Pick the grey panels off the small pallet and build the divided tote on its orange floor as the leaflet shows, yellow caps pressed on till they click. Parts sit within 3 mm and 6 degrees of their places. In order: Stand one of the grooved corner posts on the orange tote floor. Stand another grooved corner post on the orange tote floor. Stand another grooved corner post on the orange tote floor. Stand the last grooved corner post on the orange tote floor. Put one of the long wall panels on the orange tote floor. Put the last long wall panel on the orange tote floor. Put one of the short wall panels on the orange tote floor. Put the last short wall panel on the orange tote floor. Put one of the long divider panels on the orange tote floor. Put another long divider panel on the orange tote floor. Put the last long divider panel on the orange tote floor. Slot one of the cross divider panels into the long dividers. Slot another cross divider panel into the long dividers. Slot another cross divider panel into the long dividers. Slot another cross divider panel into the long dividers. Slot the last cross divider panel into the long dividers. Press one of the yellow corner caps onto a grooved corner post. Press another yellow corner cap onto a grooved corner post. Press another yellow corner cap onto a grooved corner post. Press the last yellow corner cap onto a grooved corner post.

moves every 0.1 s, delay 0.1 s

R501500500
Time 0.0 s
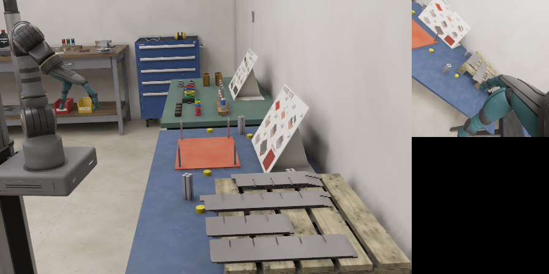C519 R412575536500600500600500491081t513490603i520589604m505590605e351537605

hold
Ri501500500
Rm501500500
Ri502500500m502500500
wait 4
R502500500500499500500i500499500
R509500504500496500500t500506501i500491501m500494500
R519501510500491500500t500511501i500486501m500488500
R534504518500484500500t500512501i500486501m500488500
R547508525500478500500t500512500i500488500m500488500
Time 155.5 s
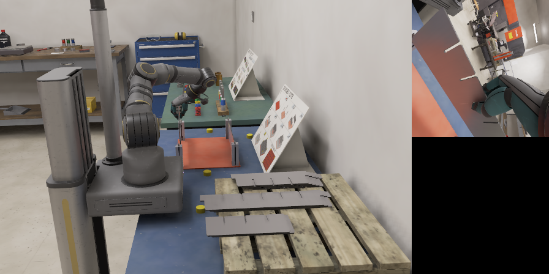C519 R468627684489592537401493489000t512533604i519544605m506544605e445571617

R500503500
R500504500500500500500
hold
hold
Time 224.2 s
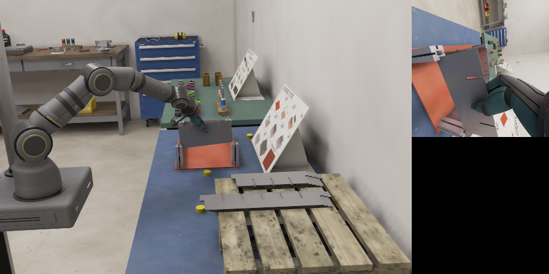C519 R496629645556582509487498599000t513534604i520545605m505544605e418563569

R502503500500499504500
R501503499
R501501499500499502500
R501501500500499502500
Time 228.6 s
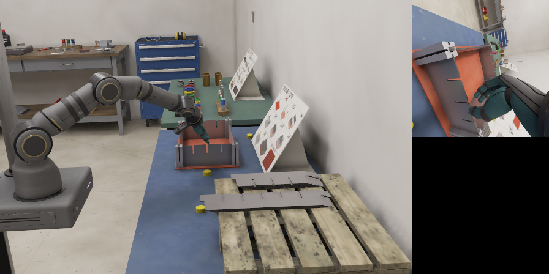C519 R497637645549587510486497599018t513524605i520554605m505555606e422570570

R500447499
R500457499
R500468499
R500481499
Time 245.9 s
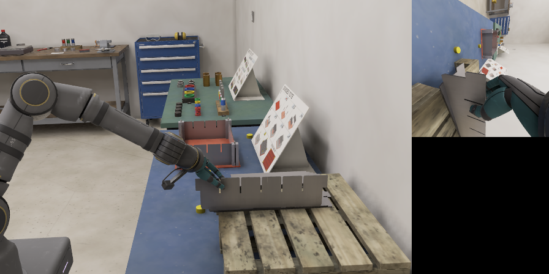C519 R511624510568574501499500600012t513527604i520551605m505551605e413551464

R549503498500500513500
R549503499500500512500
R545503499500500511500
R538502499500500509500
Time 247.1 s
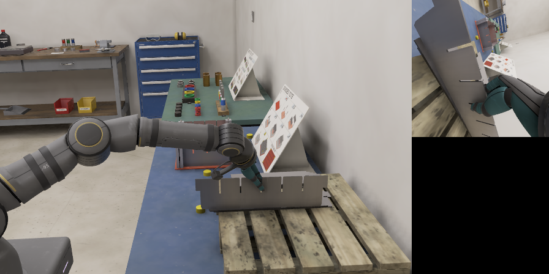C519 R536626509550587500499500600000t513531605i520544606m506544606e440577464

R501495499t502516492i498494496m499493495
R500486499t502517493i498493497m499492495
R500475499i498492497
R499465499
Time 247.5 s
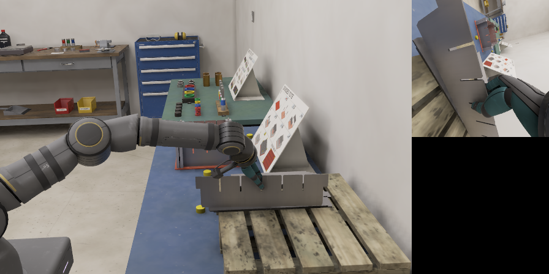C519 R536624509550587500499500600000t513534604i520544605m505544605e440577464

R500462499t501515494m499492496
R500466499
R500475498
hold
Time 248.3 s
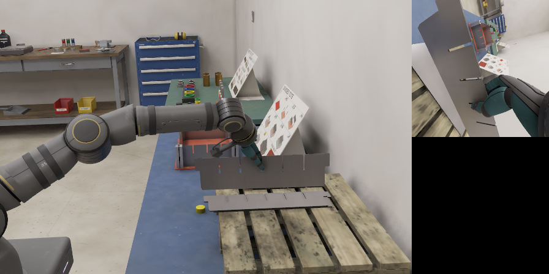C519 R536611509550587500499500600000t514533604i520544605m505544605e440574461

R492482499
R485468498
R480459498
R476450498
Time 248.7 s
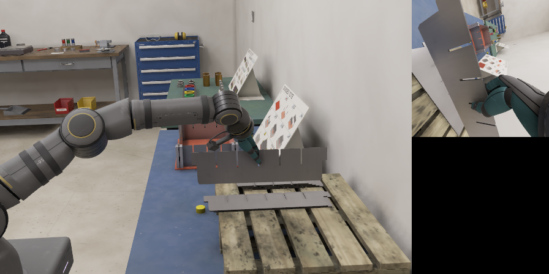C519 R533605509550586500499500600000t514533604i520544605m505544605e438571462

R473445497
R472443497
R472443497
R474446498
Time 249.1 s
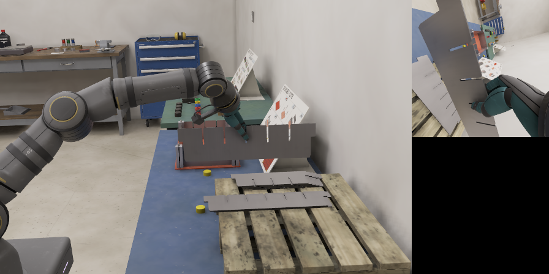C519 R525588509550586501499500600000t514534604i520544605m505544605e431562462

R476450497
R481460498
R486469498
R492482499
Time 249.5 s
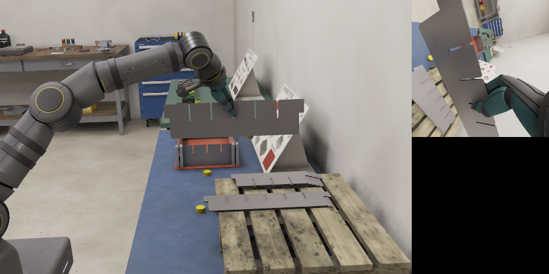C519 R517572508550587500499500600000t514534604i520544605m505544605e426556460

hold
hold
hold
hold
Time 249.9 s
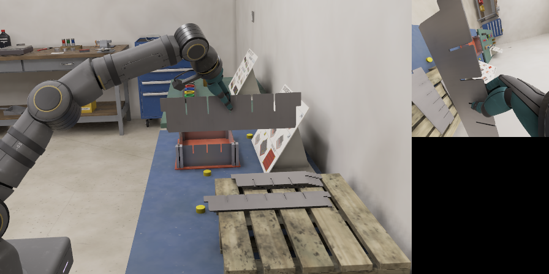C519 R516570508550587500499500600000t514534604i520544605m505544605e426555460

B500502500
B501510500
R499499499 B502522500
B503534500
B504544500
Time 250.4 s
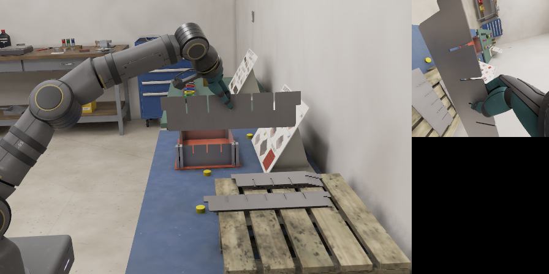C519 R516570514550587501499500600000t514534604i520544605m505544605e426555468

B505552500
B505559500
B506564501
B506567501
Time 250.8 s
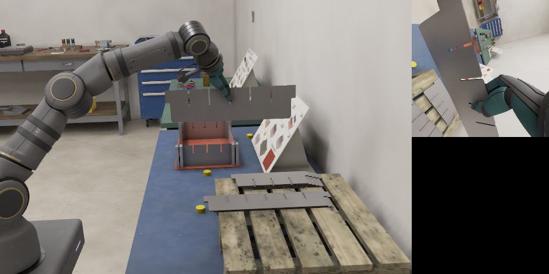C519 R517570533550587501499500600000t514534604i520544605m505544605e426555485

B506568500
B506567500
B506564500
B505559500
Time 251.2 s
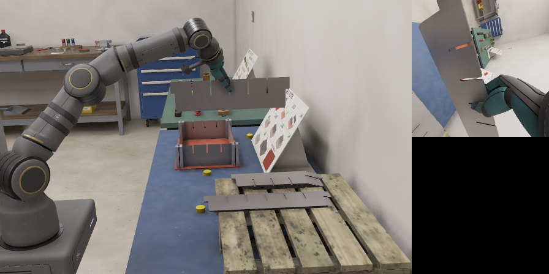C519 R517570562550587501499500600000t514534604i520544605m505544605e427555514

B504551500
Rt500515494 B504542500
R500498497 B503531500
B502520500
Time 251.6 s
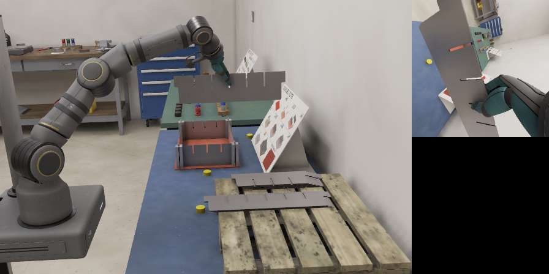C519 R518570586550587500499500600000t513533604i520544605m505544605e428555538

B501509500
B504507500
B512513500
B521523500
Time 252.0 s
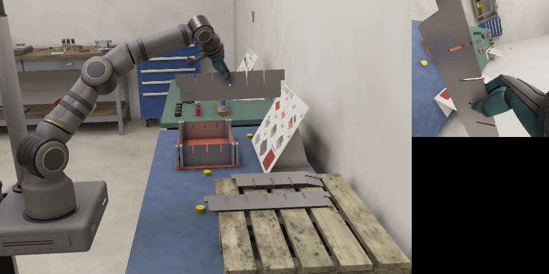C519 R519570590550587501499500600000t513533604i520544605m505544605e428555541

B529532500
B536540500
B541545500
B543548500
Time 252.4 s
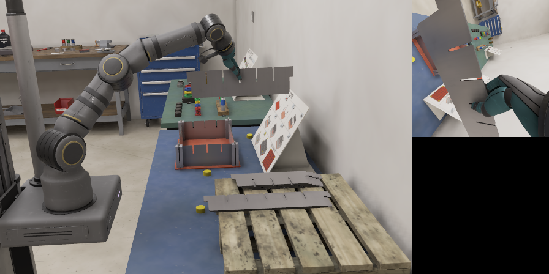C519 R529570603550586501499500600000t513533604i520544605m505544605e439555555

B543548500
B542546500
B538543500
B533537500
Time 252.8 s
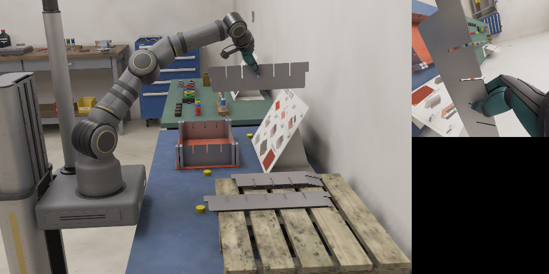C519 R546570625550587500499500600000t513533604i520544605m505544605e456555576

B526529500
B517519500
B508509500
hold
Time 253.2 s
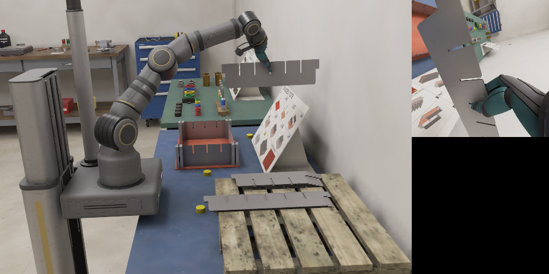C519 R557571638550587500499500600000t513533604i520544605m505544605e466555589

hold
hold
hold
hold
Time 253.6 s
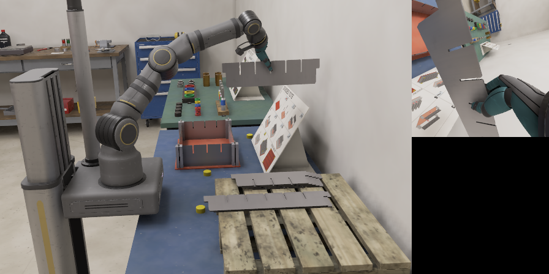C519 R557570638550587501499500600000t513533604i520544605m505544605e467555589

hold
R491499503500495500500
R482500509500489500500
R466501518500479501500
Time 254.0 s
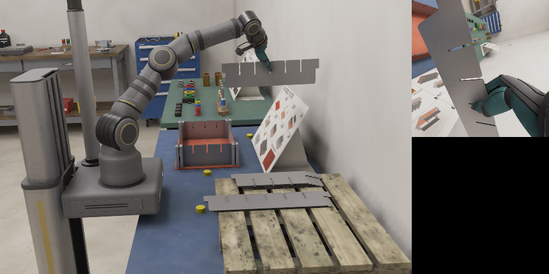C519 R556570639550587502497500600000t513533604i520544605m505544605e467555590

R454503525500472501500
R444508531501466501500
R439512535501464501500
R436518536501464502500
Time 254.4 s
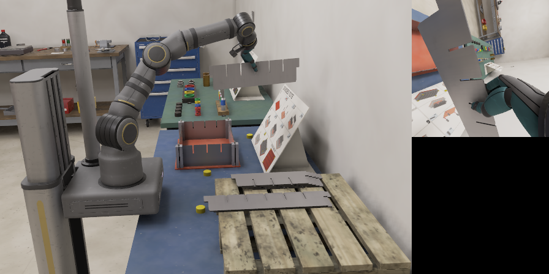C519 R542572648547587517467500594000t513533604i520544605m505544605e461552590

R435522537500464502500
R436527537500465502500
R437531537500466501500
R439536535500468501500
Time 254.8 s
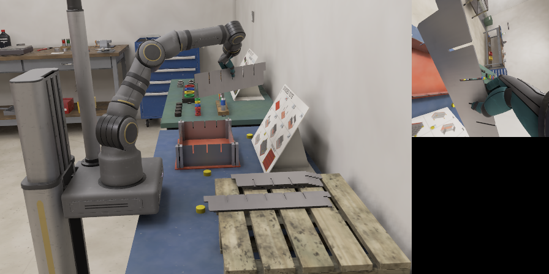C519 R521580661535587534433499574000t513533604i520544605m505544605e456550591

R441539534500468501500
R443544533500469502500
R446547532500468502500t500515494i497491496
R450552530500468502500
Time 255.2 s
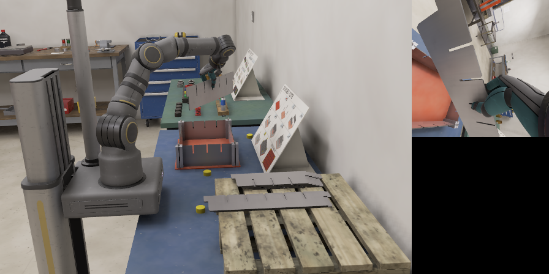C519 R499595675518588544409498542000t513533604i520544605m505544605e453554598

R454556528501467501500
R462559523501468501500
R471558517501469501500
R481549510500475502500
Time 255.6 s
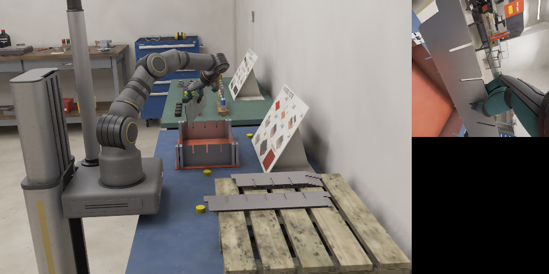C519 R486612683503588548401497511000t513533604i519544605m505544605e455561604

R490538505500481501500
R495522502500489501500
R498510500501494500500
hold
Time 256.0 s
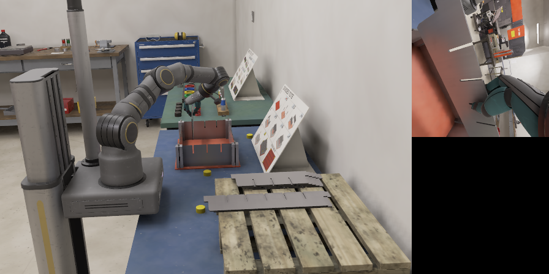C519 R482624685491588547401496489000t513533604i519544605m505544605e460574610

hold
hold
R501502499500501500500
R501505498499501501500
R500507498499502501500
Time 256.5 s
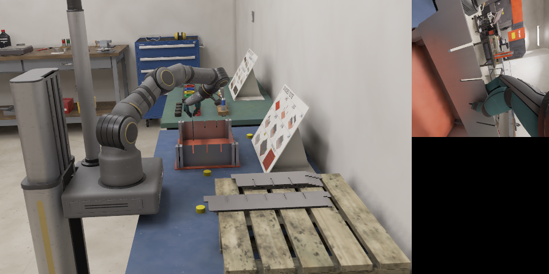C519 R482625685491587548401496489000t513533604i518544605m505544605e460574610

R500507498
R500505499
hold
hold
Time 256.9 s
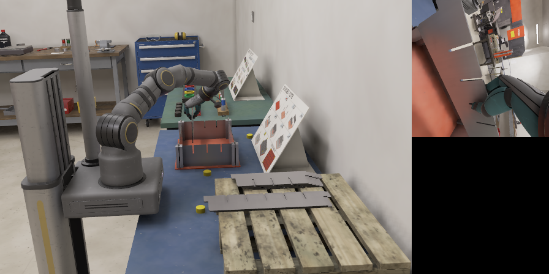C519 R482627685491588547401495490000t513533604i519544605m505544605e460575611

hold
hold
R500500498
R499501498
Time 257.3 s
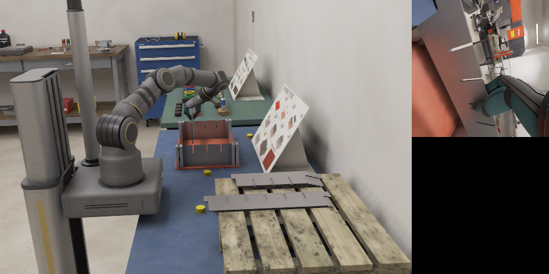C519 R482628685491588547401495491000t513533604i519544605m505544605e460575611

R499505498
R500508499
R500513499
R500517499
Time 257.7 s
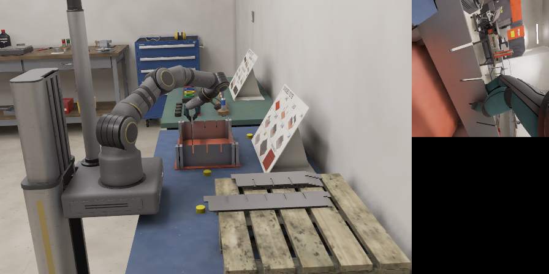C519 R481629685491588547401495491000t513533604i518544605m505544605e460575611

R500520499
R500522499t500515494i499492497
R500522499
R501520498
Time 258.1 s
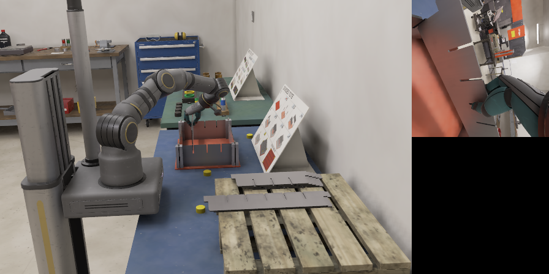C519 R481637685491588547401495490000t513533604i519544605m505544605e460578612

R500513498
hold
R500501499
hold
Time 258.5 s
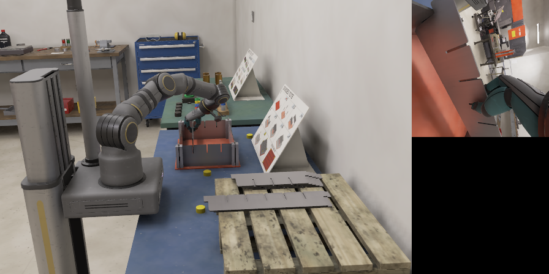C519 R481641685491588547401495490000t513533604i519544605m505544605e460579612

hold
R501495500
R501492500499500500500
R501490500498500500500
R500489499
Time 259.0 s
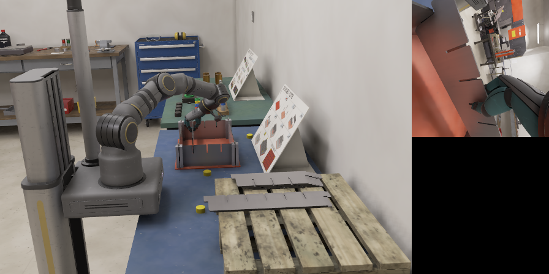C519 R481640685491588547401495491000t513533604i519544605m505544605e460579612

R500489499498500500500
R500488499498500500500
R500489500497500500500
R501490500
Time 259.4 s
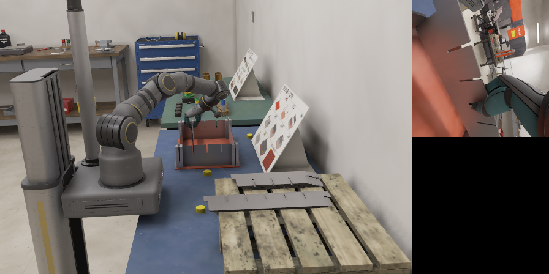C519 R481637685491589545401495491000t513533604i519544605m505544605e460579612

hold
hold
hold
hold
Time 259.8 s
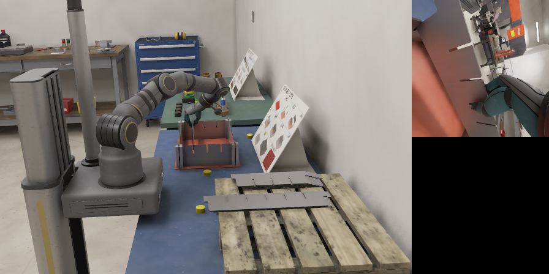C519 R482635685491590543401495491000t513533604i519544605m505544605e461580612

R500495498
R500492498502500501500
R499490498503500501500
R499491498504499501500
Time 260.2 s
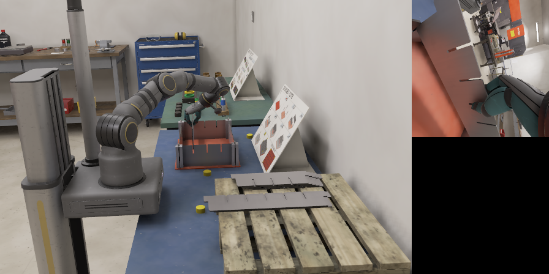C519 R482634685491590544401494491000t513533604i519544605m505544605e461579612

hold
hold
hold
hold
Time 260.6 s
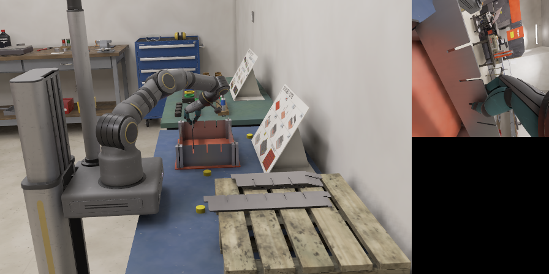C519 R481633685490588546401494490000t513533604i519544605m505544605e460577611

R501499499500501499500
R501500499499502499500
R500505499
R500510499
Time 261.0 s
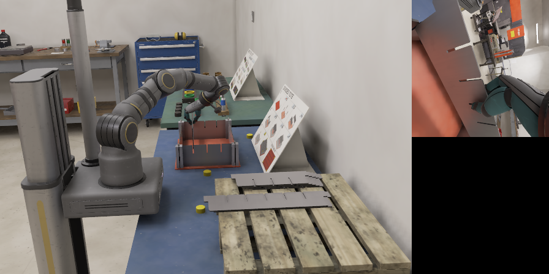C519 R481633685491588546401495491000t513533604i519544605m505544605e460577611

R500515498
R500516498
R500516499
R500514499
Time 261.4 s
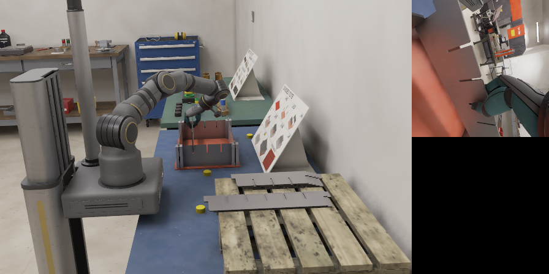C519 R481638685492589545400495492000t513533604i519544605m505544605e460578612

R501509499
hold
hold
R500499499
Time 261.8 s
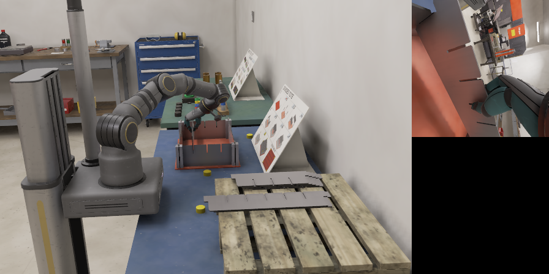C519 R482641685492589545400495492000t513533604i519544605m505544605e460580612

hold
hold
R500501499
R500503499
R500505499500500501500
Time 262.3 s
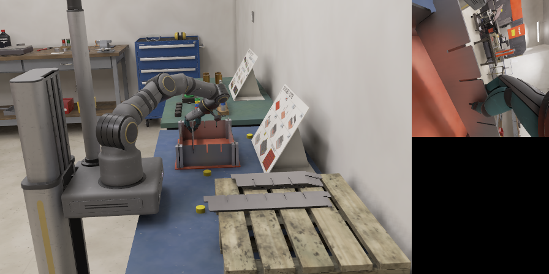C519 R481641685492589545400495492000t513533604i519544605m505544605e460580613

R500504499
R500503499
R501502498
R501503498
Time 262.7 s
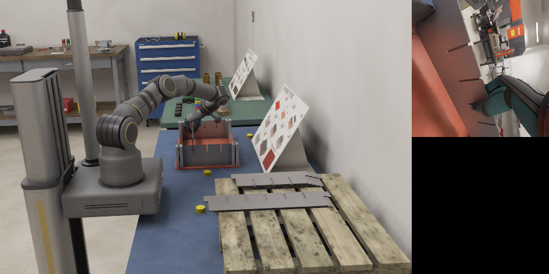C519 R481643685491589545401494492000t513533604i519544605m505544605e461581613

R500503499
R500503499
hold
hold
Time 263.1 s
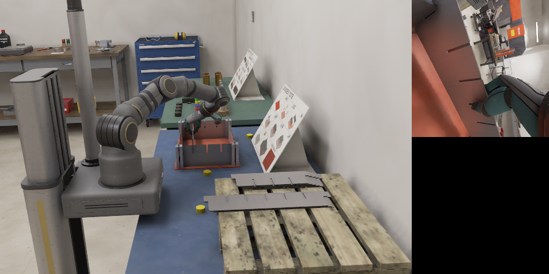C519 R481645685491589545401494492000t512533604i519544605m505544605e461582613

hold
R500504499
R500510499
R500514499
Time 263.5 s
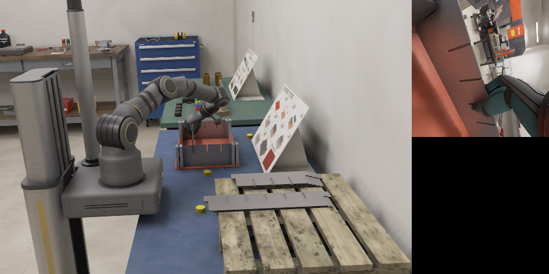C519 R481645685491589545401494492000t512533604i519544605m505544605e461582613

R500515498
R500512498
R500509499t500511496i499494497m500494497
Rt500504499i500498499m500498499
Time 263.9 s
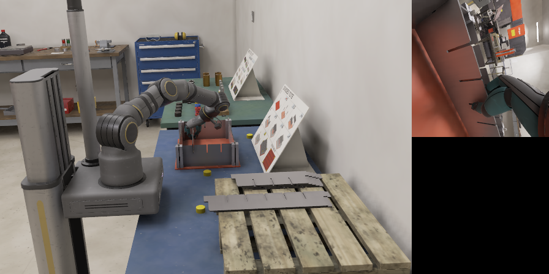C519 R481650685491589545401494491000t512533604i519544605m505544605e461585613

Rt500499500i500501500m500501500
Rt500499500i500501500
Rt500498500i500502500m500502500
Rt500498500i500503500m500503500
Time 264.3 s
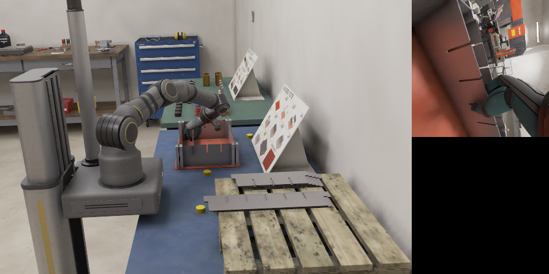C519 R481651685491589545401494492002t513531604i519545605m505545605e462585614

Rt500494500i499507500m500508500
Rt500492500i500508500m500508500
Rt500495500
Ri501504500m500503500
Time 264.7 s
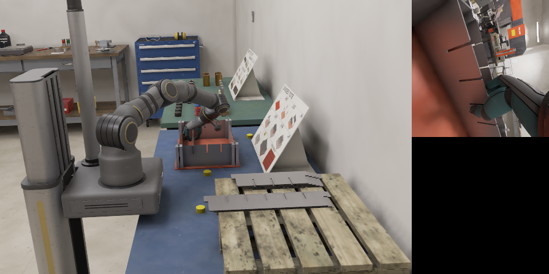C519 R481651685491589545401494492014t512525604i519552605m506552605e462585614

hold
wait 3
R501491499
R501482499
R501469499
